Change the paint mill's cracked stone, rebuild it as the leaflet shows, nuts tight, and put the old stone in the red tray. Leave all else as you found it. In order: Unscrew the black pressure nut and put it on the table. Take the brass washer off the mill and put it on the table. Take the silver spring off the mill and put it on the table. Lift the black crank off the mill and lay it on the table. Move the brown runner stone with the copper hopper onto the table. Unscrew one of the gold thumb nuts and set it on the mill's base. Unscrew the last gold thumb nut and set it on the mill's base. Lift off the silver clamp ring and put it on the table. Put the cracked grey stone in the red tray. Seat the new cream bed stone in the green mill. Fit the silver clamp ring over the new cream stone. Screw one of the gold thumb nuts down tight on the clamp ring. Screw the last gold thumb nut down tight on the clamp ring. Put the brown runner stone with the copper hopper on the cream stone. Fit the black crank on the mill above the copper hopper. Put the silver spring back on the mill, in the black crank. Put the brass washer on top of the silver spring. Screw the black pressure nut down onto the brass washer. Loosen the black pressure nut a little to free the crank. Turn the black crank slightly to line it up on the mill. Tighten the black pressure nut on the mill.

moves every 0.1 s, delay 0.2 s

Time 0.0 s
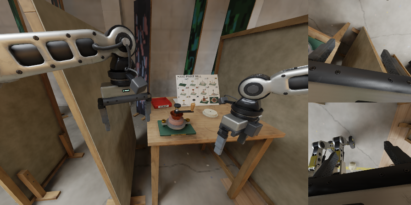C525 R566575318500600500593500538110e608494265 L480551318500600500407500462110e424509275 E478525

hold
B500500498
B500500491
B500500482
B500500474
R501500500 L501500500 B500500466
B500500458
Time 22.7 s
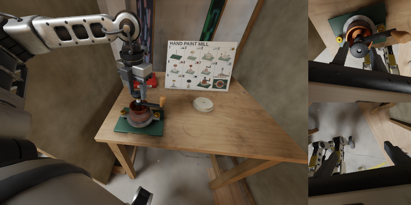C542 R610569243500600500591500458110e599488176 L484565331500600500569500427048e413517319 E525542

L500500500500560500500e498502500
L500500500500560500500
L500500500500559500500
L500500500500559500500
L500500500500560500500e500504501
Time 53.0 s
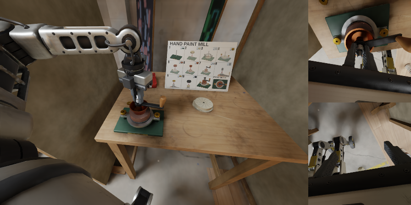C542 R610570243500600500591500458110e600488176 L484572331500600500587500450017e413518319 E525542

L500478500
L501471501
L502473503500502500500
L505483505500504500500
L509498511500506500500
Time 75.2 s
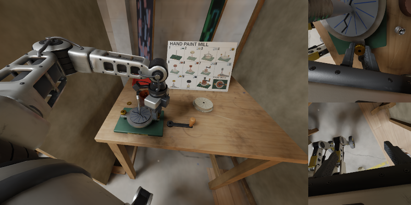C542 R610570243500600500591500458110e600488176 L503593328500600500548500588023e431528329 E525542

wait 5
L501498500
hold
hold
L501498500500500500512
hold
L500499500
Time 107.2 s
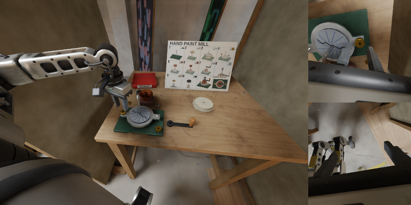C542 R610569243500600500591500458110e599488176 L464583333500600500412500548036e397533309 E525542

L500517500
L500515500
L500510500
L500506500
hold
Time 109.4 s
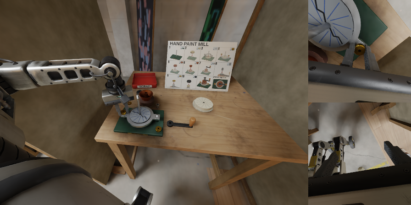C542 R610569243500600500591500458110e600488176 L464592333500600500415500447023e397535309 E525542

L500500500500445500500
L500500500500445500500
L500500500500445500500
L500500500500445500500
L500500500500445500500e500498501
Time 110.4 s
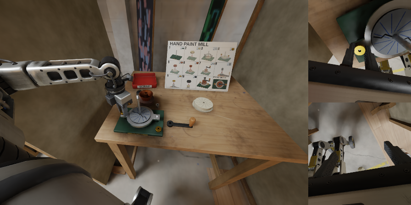C542 R610570243500600500591500458110e600488176 L464593333500600500588500452023e396535308 E525542

L500500500500445500500e500498501
L500500500500445500500
L500500500500445500500
L500500500500445500500
L500500500500445500500
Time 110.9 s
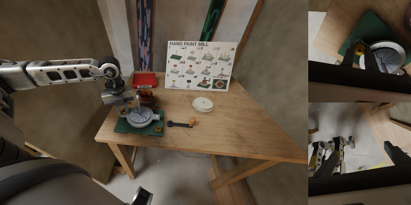C542 R610570243500600500591500458110e599488176 L464592333500600500586500551023e396535308 E525542

L500500500500448500500
L500500500500462500500e500498501
L500500500500478500500
L500500500500491500500
hold
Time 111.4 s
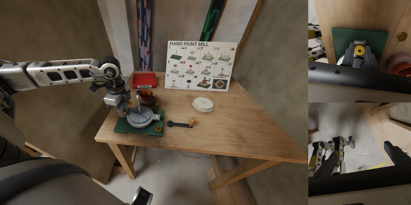C542 R610569243500600500591500458110e599488176 L464592333500600500517500598023e396535308 E525542

L500500500500500500500
hold
L500500500500500500512
hold
hold
hold
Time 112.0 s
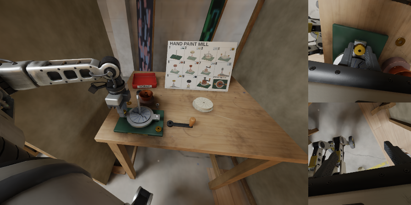C542 R610569243500600500591500458110e599488176 L464592333500600500513500599035e396535308 E525542

L500500500500504500500
L500500500500525500500
L500500500500547500500
L500500500500557500500
L500500500500559500500
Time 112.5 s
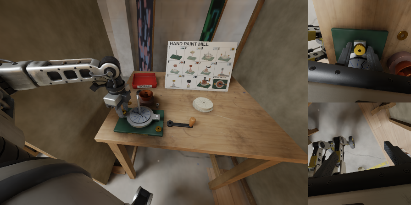C542 R610569243500600500591500458110e599488176 L465592333500600500547500588035e396535308 E525542

L500500500500560500500e500498501
L500500500500560500500
L500500500500560500500
L500500500500560500500
L500500500500559500500
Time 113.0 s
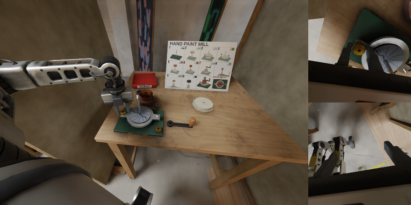C542 R610569243500600500591500458110e599488176 L465592333500600500600500495035e397535309 E525542

L500500500500559500500e499498500
L500500500500560500500
L500500500500560500500
L499500500500560500500
L499500500500559500500
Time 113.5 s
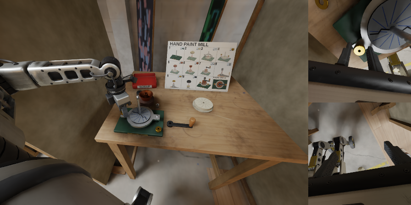C542 R610570243500600500591500458110e600488177 L465593333500600500539500408035e397535309 E525542

Re499500500 L500500500500559500500e500497500
L500500500500560500500
L500500500500560500500
L500500500500560500500
L500500500500560500500
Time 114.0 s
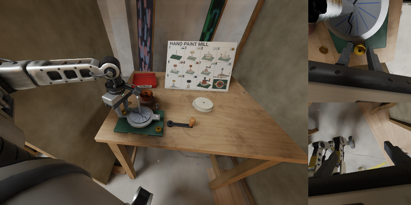C542 R610570243500600500591500458110e599488177 L464592333500600500434500425035e396535309 E525542

L500500500500559500500
L500500500500559500500
L500500500500560500500e500497501
L500500500500560500500
L500500500500556500500
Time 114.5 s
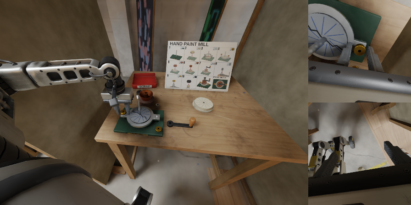C542 R610570243500600500591500458110e599488177 L464593333500600500404500527035e396535308 E525542

L500500500500540501500
L500500500500523500476
L500500500500510500500
L500500500
hold
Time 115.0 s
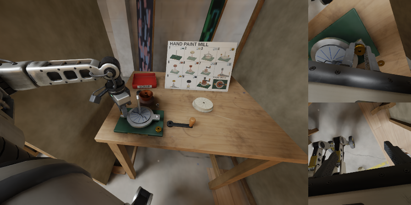C542 R610570243500600500591500458110e599488177 L464593333500600500439500579023e396535308 E525542

L500500500500495500500
L500500500500475500500
L500500500500453500500
L500500500500442500500
L500500500500440500500e500498501
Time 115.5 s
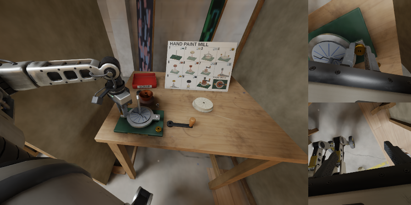C542 R610570243500600500591500458110e599488177 L464593333500600500415500552023e396535308 E525542

L500500500500441500500
L500500500500441500500
L500500500500440500500
L500500500500440500500
L500500500500440500500e500498501
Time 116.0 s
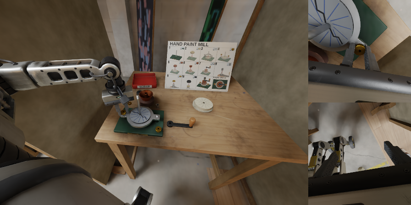C542 R610570243500600500591500458110e599488177 L464593333500600500416500446023e397535309 E525542

L500500500500440500500
L500500500500440500500
L500500500500440500500
L500500500500441500500
L500500500500441500500
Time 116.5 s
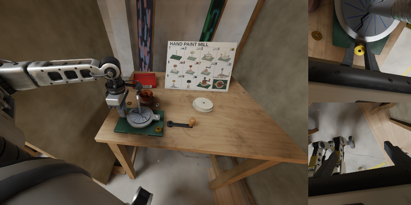C542 R610570243500600500591500458110e600488177 L464593333500600500513500401023e397535309 E525542

L500500500500440500500e499498500
Re500503499 L500500500500440500500
L500500500500440500500
L500500500500440500500e499499500
L500500500500440500500
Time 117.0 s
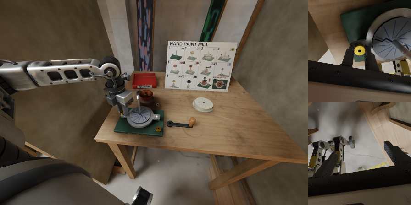C542 R610569243500600500591500458110e599488176 L464592333500600500595500469023e396535309 E525542

L500500500500440500500
L500500500500440500500
L500500500500441500500
L500500500500441500500e500498501
L500500500500443500500
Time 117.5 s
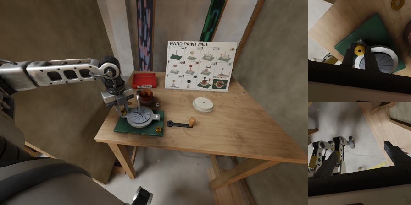C542 R610570243500600500591500458110e600488176 L464592333500600500569500572023e396535308 E525542

L500500500500459500500
L500500500500478500500
L500500500500491500500
L500500500500497500500
hold
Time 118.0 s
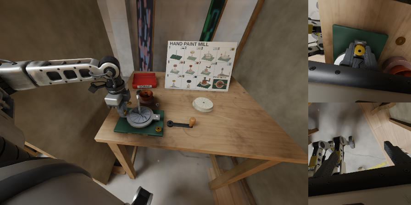C542 R610570243500600500591500458110e600488176 L464592333500600500513500599023e396535308 E525542

hold
L500500500500500500512
hold
hold
hold
L500500500500514500500
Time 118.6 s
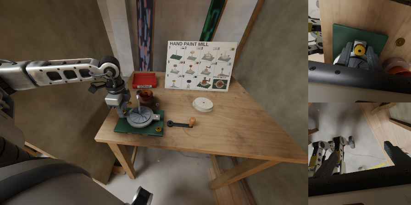C542 R610570243500600500591500458110e600488176 L464592333500600500512500599035e396535308 E525542

L500500500500537500500
L500500500500554500500
L500500500500559500500
L500500500500560500500e500497501
L500500500500560500500
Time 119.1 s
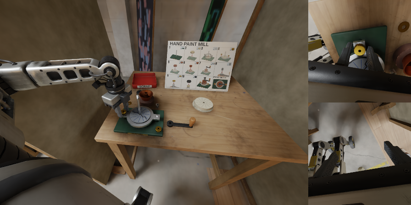C542 R610570243500600500591500458110e600488176 L464592333500600500566500575035e396535308 E525542

L500500500500559500500
L500500500500559500500
L500500500500560500500
L500500500500560500500
Re499500500 L500500500500560500500e500497500
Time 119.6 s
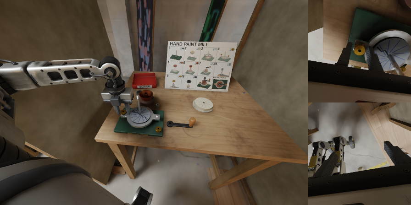C542 R610570243500600500591500458110e600488177 L464592333500600500596500474035e397535309 E525542

L500500500500560499500
L500500500500559499500
L500500500500559500500
L500500500500560500500
L500500500500560500500
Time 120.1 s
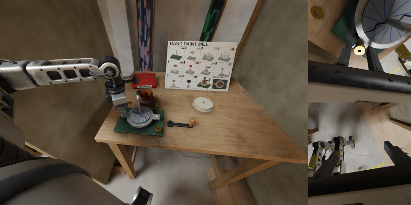C542 R610570243500600500591500458110e599488177 L464592333500600500518500402035e397535309 E525542

L500500500500559500500
L500500500500559500500e500497501
L500500500500560500500
L500500500500560500500
L500500500500560500500
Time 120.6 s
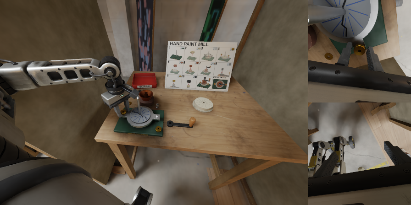C542 R610570243500600500591500458110e600488177 L464593333500600500419500441035e397535309 E525542

L500500500500560500500
L500500500500559500500
L500500500500559500500
L500500500500549500500e499497501
L500500500500531500500
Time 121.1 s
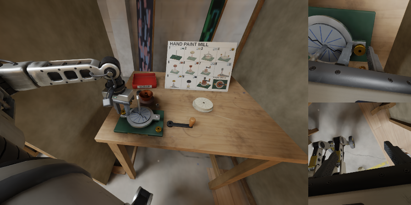C542 R610570243500600500591500458110e600488177 L465593333500600500412500547035e396535308 E525542

L500500500500516500476
hold
hold
L500500500
L500500500500486500500
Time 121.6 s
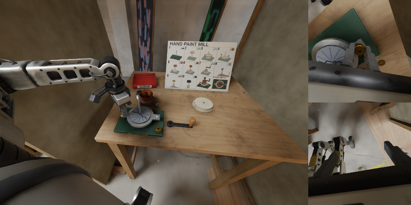C542 R610570243500600500591500458110e600488177 L464592333500600500439500579023e396534308 E525542

L500500500500462500500
L500500500500446500500
L500500500500442500500
L500500500500441500500
L500500500500440500500e500498501
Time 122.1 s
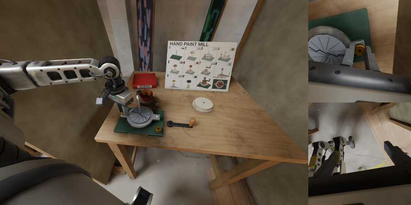C542 R610570243500600500591500458110e599488177 L464592333500600500405500532023e396535308 E525542

L500500500500440500500
L500500500500440500500
L500500500500440500500
L500500500500440500500
L500500500500440500500e500498501
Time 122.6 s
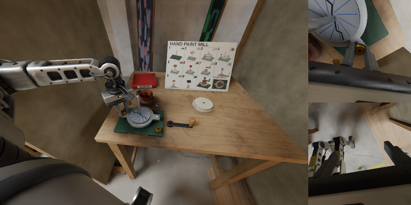C542 R610570243500600500591500458110e600488177 L464592333500600500430500428023e397535309 E525542

L500500500500441500500
L500500500500441500500
L500500500500440500500
L500500500500440500500
L500500500500440500500
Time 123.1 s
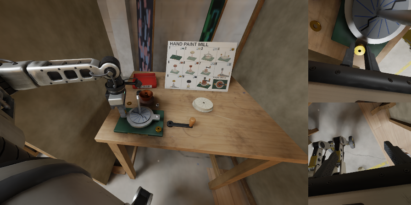C542 R610570243500600500591500458110e600488177 L464592333500600500534500406023e397535309 E525542

L500500500500440500500e499498501
L500500500500440500500
L500500500500440500500
L500500500500441500500
L500500500500441500500
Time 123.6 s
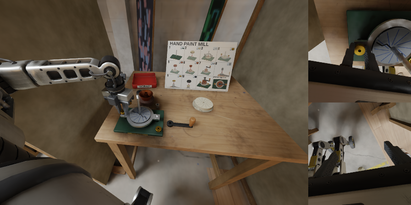C542 R610569243500600500591500458110e599488177 L464592333500600500600500491023e396535308 E525542

L500500500500440500500e500498501
L500500500500440500500
L500500500500440500500
L500500500500451500500
L500500500500469500500
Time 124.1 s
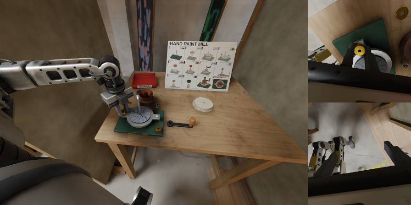C542 R610569243500600500591500458110e599488177 L464592333500600500552500586023e396535308 E525542

L500500500500484500500
hold
hold
hold
L500500500500500500512
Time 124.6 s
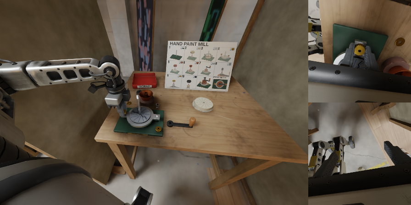C542 R610569243500600500591500458110e599488177 L464592333500600500512500599023e396535308 E525542

hold
hold
hold
L500500500500514500500
L500500500500538500500
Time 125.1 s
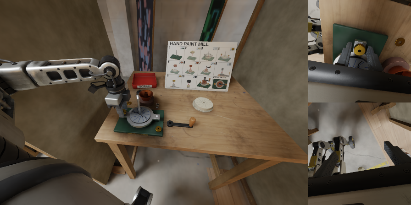C542 R610569243500600500591500458110e599488177 L464592333500600500512500599035e396535308 E525542

L500500500500554500500e500498501
L500500500500558500500
L500500500500559500500
L500500500500560500500
L500500500500560500500
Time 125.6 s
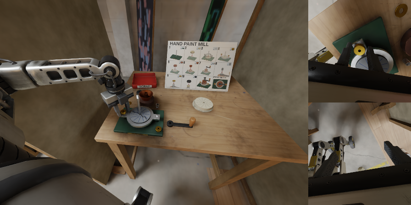C542 R610569243500600500591500458110e599488177 L464592333500600500587500550035e396535308 E525542

L500500500500560500500e500498501
L500500500500560500500
L500500500500559500500
L500500500500559500500
L500500500500560500500
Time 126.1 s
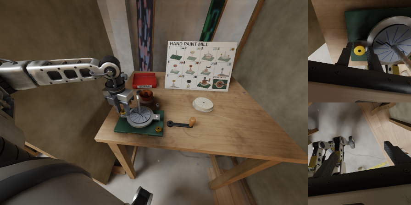C542 R610570243500600500591500458110e599488177 L464592333500600500582500443035e397535309 E525542

L500500500500560500500e499498500
L500500500500560500500
L500500500500560500500
L500500500500559500500
L500500500500559500500
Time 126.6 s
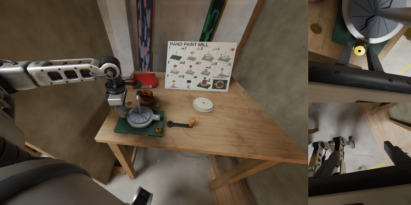C542 R610570243500600500591500458110e600488177 L464592333500600500484500401035e397535309 E525542

L500500500500560500500
Re499500500 L500500500500560500500e500497500
L500500500500559500500
L500500500500559500500
L499500500499560500500
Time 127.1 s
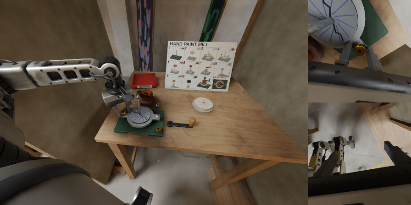C542 R610570243500600500591500458110e599488177 L465592333500600501404500471035e396534308 E525542

L500500500500560500500
L500500500500560500500
L500500500500549501500
L500500500500531500500e500497501
Re501503499 L500500500500515500476
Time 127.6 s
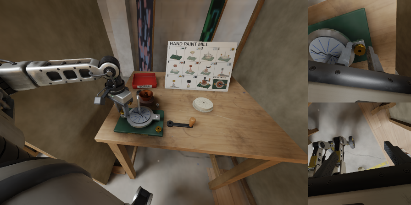C542 R610570243500600500591500458110e599488177 L464592333500600500428500570035e396535308 E525542

L500500500500505500500
L500500500500501500500
hold
L500500500500487500500
L500500500500463500500
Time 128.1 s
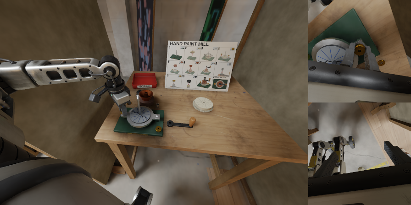C542 R610569243500600500591500458110e600488176 L464592333500600500439500579023e396534308 E525542

L500500500500446500500
L500500500500441500500e500498501
L500500500500440500500
L500500500500440500500
L500500500500440500500
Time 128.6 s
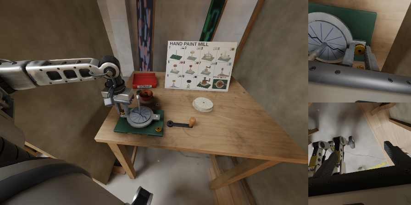C542 R610570243500600500591500458110e600488176 L464592333500600500400500499023e396535308 E525542

L500500500500440500500
L500500500500440500500
L500500500500441500500e500498501
L500500500500441500500
L500500500500440500500
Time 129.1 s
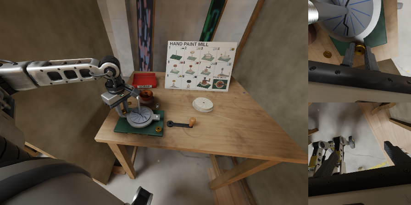C542 R610570243500600500591500458110e600488176 L464592333500600500458500409023e397535309 E525542

L500500500500440500500
L500500500500440500500
L500500500500440500500e499498500
L500500500500440500500
L500500500500440500500
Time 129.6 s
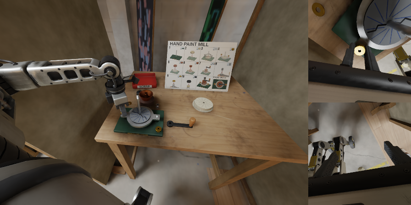C542 R610570243500600500591500458110e600488176 L464592333500600500564500423023e397535309 E525542

L500500500500440500500
L500500500500441500500
Re499500500 L500500500500441500500e500498500
L500500500500440500500
L500500500500440500500
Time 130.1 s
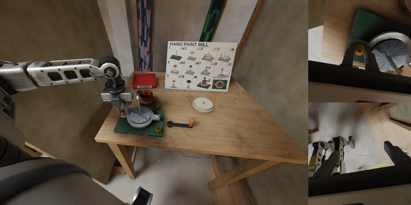C542 R610570243500600500591500458110e600488177 L464592333500600500597500524023e396535308 E525542

L500500500500440500500
L500500500500440500500
L500500500500451500500
L500500500500469500500
L500500500500485500500
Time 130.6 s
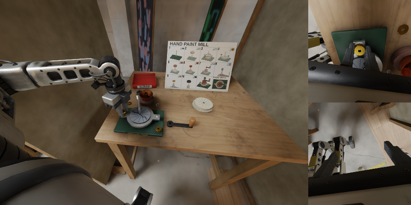C542 R610570243500600500591500458110e600488177 L464592333500600500526500596023e396536308 E525542

L500500500500494500500
hold
hold
L500500500500501500512
hold
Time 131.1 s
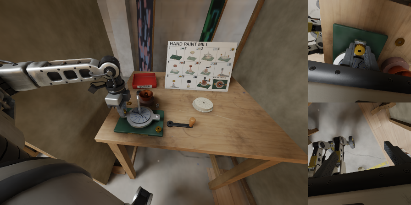C542 R610570243500600500591500458110e600488177 L464592333500600500512500599023e396536308 E525542

hold
hold
L500500500500504500500e500497501
L500500500500525500500e499496501
L500500500500547500500
L500500500500557500500
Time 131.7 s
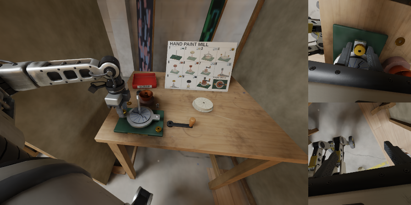C542 R610570243500600500591500458110e599488176 L464592333500600500520500598035e396534308 E525542

L500500500500559500500
L500500500500560500500
L500500500500560500500
L500500500500560500500e500498501
L500500500500560500500
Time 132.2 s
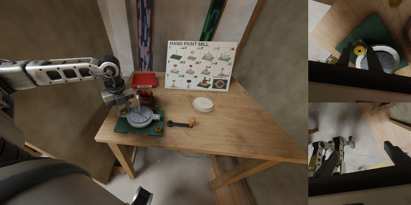C542 R610569243500600500591500458110e599488176 L464592333500600500596500529035e396535308 E525542

L500500500500559500500
L500500500500559500500
L500500500500560500500
L500500500500560500500
Re500501500 L500500500500560500500e500497500
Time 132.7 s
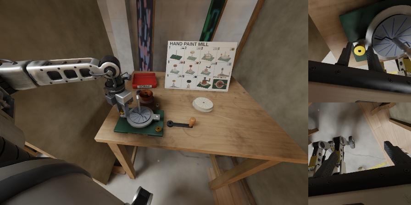C542 R610570243500600500591500458110e599488177 L464592333500600500568500426035e397535309 E525542

L500500500500559500500
L500499500500559500500
L500500500500560500500
L500500500500560500500
L500500500499560500500
